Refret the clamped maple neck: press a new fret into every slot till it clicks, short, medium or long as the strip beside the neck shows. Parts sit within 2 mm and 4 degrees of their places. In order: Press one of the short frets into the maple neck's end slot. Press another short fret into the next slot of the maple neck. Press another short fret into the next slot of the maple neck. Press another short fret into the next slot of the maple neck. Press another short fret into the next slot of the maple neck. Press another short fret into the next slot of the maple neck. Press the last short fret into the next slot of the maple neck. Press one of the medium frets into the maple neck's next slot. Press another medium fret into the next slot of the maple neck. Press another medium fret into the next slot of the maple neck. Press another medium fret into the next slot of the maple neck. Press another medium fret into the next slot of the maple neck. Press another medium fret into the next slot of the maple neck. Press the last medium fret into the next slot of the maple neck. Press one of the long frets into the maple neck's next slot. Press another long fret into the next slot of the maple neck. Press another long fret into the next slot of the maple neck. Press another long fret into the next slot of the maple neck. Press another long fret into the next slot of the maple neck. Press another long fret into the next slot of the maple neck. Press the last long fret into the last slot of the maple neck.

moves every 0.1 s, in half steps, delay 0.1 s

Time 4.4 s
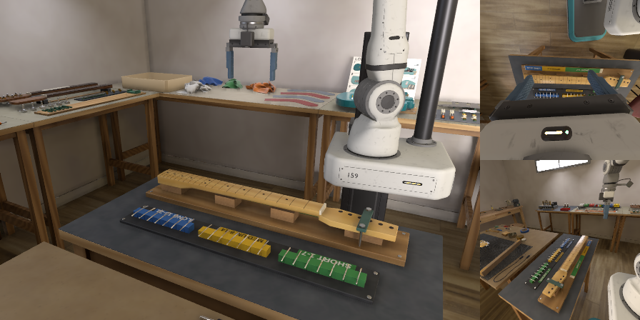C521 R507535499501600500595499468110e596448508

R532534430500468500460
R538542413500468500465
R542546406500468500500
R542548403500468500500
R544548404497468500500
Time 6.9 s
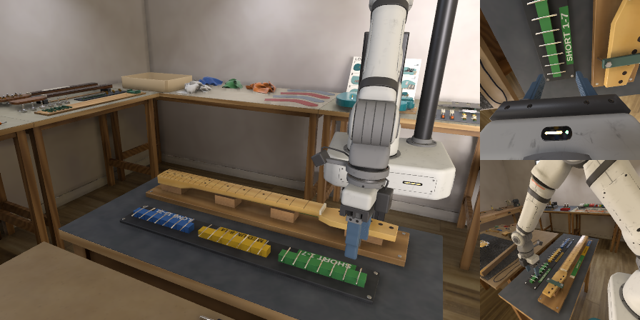C521 R557598390500600500550500587062e578470451

R507522485
R503512494
hold
hold
R499500501
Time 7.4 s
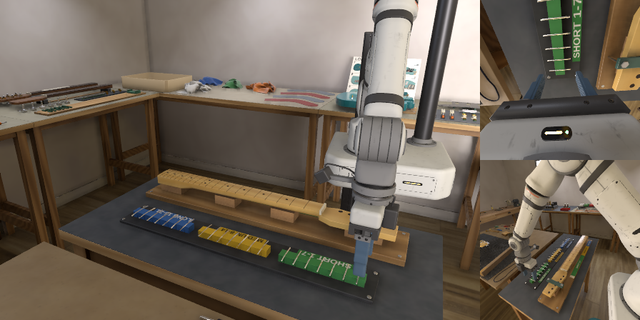C521 R558602387501600500544500590062e578474445

hold
hold
hold
R499510501
R499520501
R499532501
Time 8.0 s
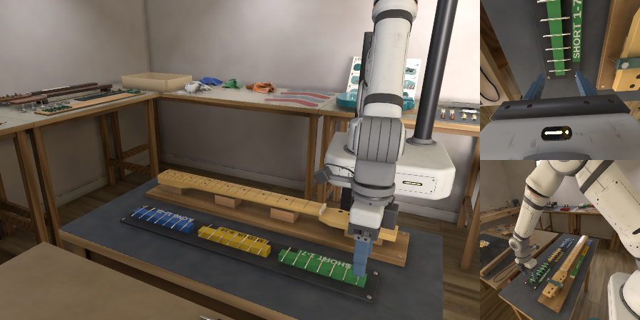C521 R558603387501600500544500590062e578474445

R499536501
R499532501
R500522500
R501512499
R500506500
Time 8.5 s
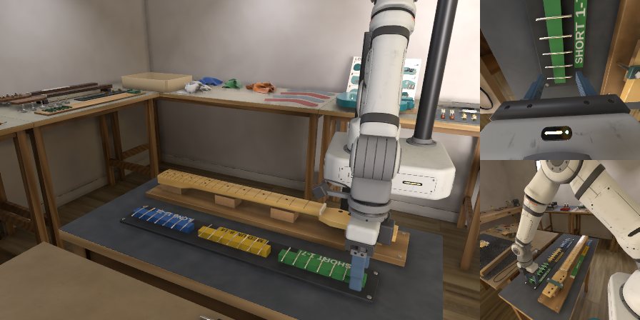C521 R558611387501600500544500590062e576478441

hold
hold
hold
R500500500500502500480
hold
hold
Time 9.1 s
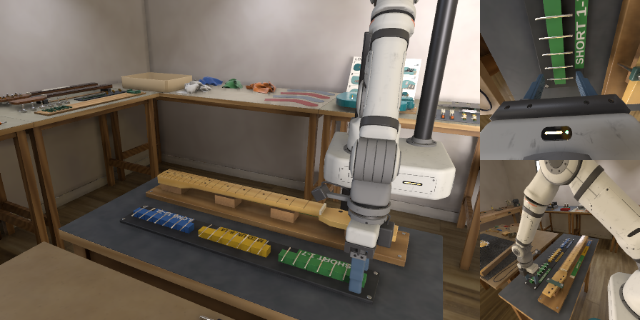C521 R558611387501600500545500589062e576479441

hold
hold
hold
R500496500
R501484501500500500490
R500468506
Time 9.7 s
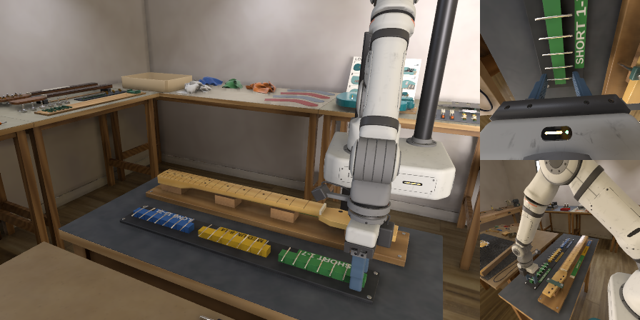C521 R557611387501600500545500589050e576479441

R493448524
R485436545
R476440570
R470452587
R468466596501500501500
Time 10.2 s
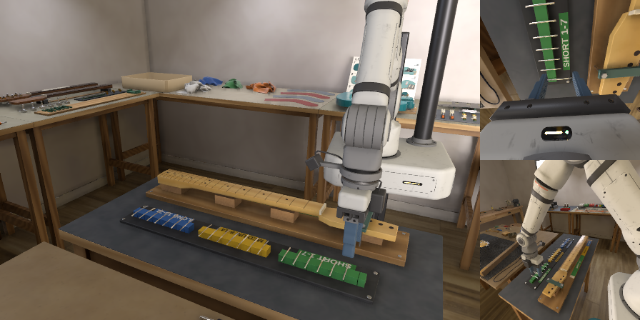C521 R554598397501600499545500589050e577469451

R466474600
R467482601
R466488603
R466494603
R466500600
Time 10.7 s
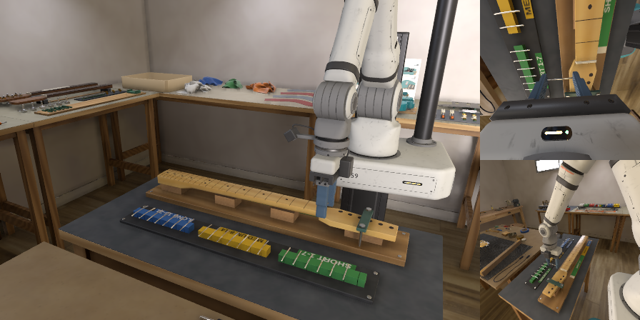C521 R546593422500600499545501589050e576460468

R472510586
R478518569
R487520538
R494518514
R499512501
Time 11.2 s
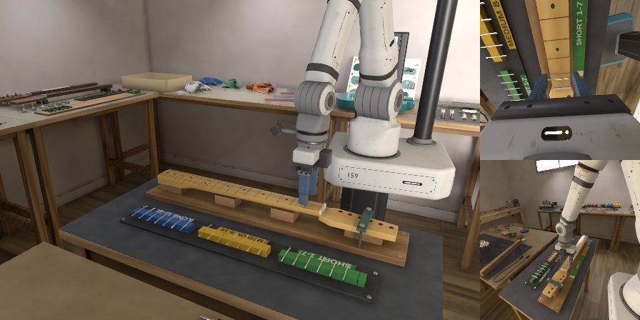C521 R541596439500600500545500589050e572458476

R500506500
hold
hold
hold
R500506500
R500512500
